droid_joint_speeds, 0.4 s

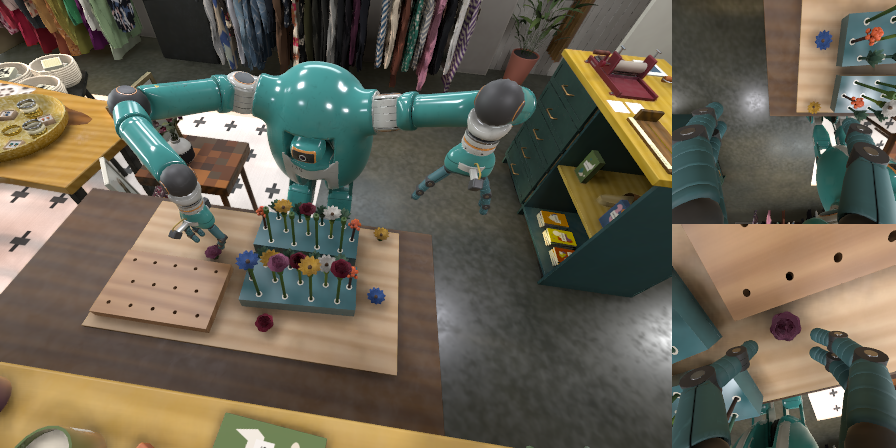R joints 112 67 -86 98 -76 84 -22, 511 -197 96, -1 0 -100, -22 -97 0, 57, tips 0 -38 145, 12 37 147, -12 37 146. L joints 136 94 -84 91 -66 115 -60, 426 395 324, 0 0 -100, 0 -100 0, 126, tips 0 75 145, 12 -74 147, -12 -74 147. Torso joints 433. Base. Camera 934 208 823, -61 -8 -79, -19 98 5

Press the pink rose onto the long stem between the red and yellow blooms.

[-0.15, -0.03, -0.04, 0.04, -0.17, -0.17, 0.03, 0.55, 0.000, 0.004, 0.000, 0.000, -0.005, 0.000, 0.000, -0.004, 0.000, 0.00, 0.00, 0.00, 0.00, 0.00, 0.00, 0.00, 0.00, 0.000, 0.000, 0.000, 0.000, 0.000, 0.000, 0.000, 0.000, 0.000, 0.000, 0.000, 0.000, 0.000]
